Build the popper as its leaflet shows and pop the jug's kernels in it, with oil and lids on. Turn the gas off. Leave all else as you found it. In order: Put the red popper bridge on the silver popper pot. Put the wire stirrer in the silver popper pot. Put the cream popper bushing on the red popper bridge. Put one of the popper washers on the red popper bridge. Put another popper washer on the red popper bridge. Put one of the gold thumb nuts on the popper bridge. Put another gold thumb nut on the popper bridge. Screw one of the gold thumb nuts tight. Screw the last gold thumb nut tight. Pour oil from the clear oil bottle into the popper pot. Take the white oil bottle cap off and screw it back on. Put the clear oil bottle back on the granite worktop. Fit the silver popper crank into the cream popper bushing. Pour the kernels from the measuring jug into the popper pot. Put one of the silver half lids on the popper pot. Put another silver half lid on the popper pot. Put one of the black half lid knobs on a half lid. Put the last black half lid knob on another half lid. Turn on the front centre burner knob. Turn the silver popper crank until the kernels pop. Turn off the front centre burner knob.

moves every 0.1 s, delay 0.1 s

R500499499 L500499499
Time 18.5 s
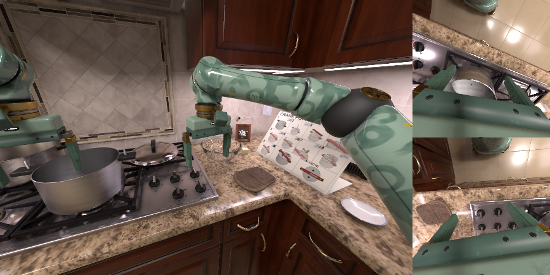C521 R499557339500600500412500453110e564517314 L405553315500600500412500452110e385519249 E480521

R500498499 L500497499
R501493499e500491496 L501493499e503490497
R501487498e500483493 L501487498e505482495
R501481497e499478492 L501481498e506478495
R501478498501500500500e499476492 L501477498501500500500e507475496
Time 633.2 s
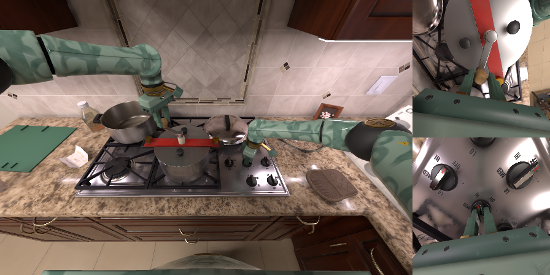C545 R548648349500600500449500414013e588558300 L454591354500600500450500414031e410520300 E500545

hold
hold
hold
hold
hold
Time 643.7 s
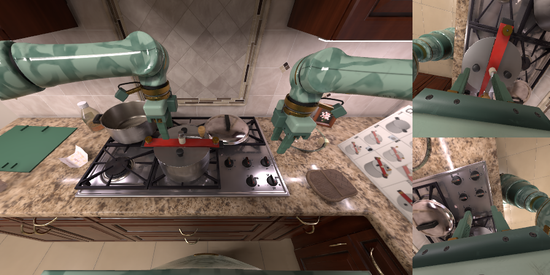C545 R553586321500600500499500400044e612526281 L459583330501600501500499600050e395527295 E500545

L448508476
L452508478
L469505485
L489502494
hold
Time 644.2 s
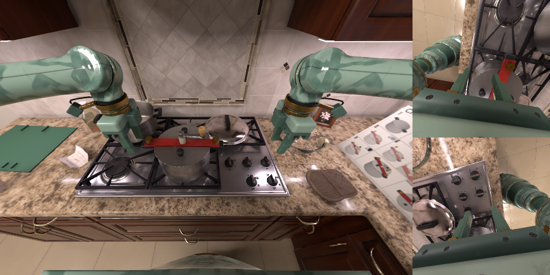C545 R553586321500600500499500400044e613526281 L440586321500600501500499600050e379531282 E500545

hold
hold
hold
R499499499 L498500499
R499499499 L498500499
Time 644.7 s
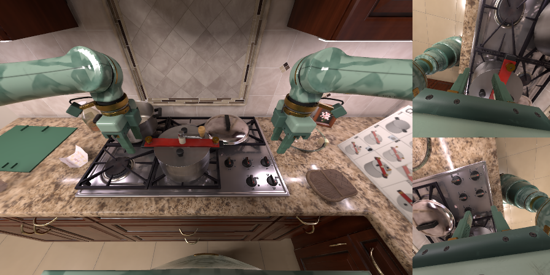C545 R553586321500600500499500400044e612526281 L440586321500600500500500600050e379530282 E500545

hold
hold
hold
hold
hold
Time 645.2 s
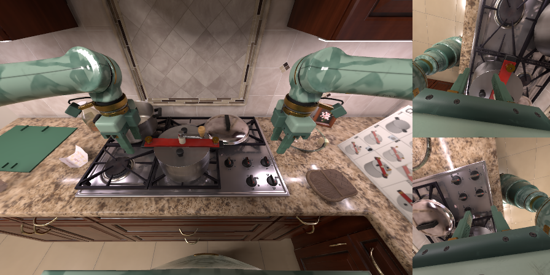C545 R552586321500600500499500400044e612526281 L440586321500600500500500600050e379531282 E500545

hold
hold
hold
hold
hold
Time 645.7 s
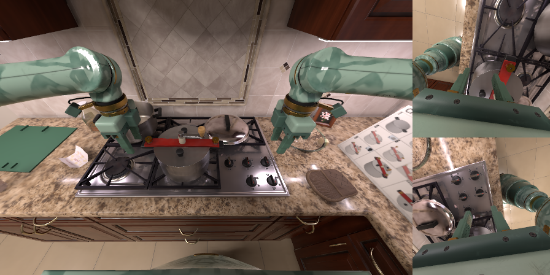C545 R552586321500600500499500400044e612526281 L440586321500600500500500600050e379531282 E500545

hold
hold
hold
hold
hold
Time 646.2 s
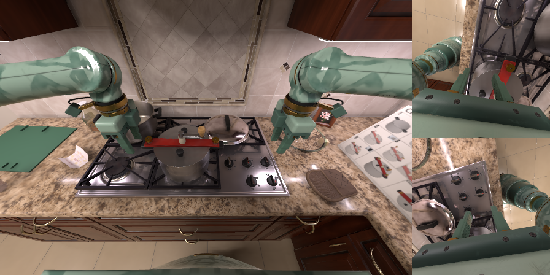C545 R552586321500600500499500400044e612526281 L440586321500600500500500600050e379531282 E500545

hold
hold
hold
hold
hold
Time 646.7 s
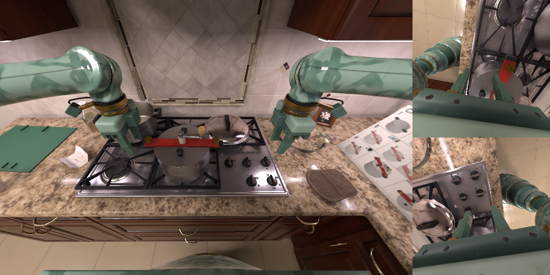C545 R552586321500600500499500400044e612526281 L440586321500600500500500600050e379531282 E500545

hold
hold
hold
hold
hold
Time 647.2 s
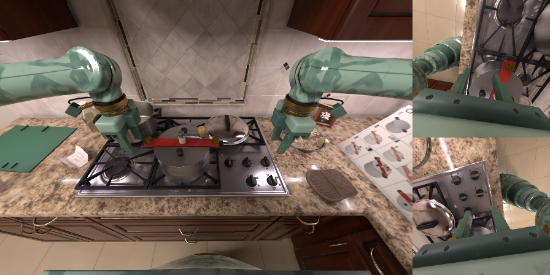C545 R552586321500600500499500400044e612526281 L440586321500600500500500600050e379531282 E500545

hold
hold
hold
hold
hold
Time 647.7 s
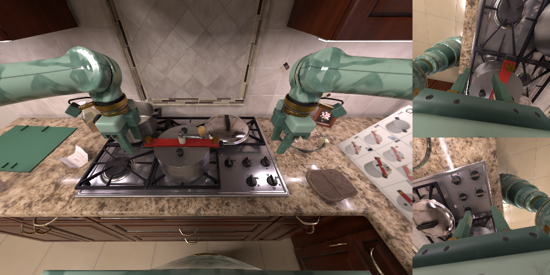C545 R552586321500600500499500400044e612526281 L440586321500600500500500600050e379531282 E500545

done
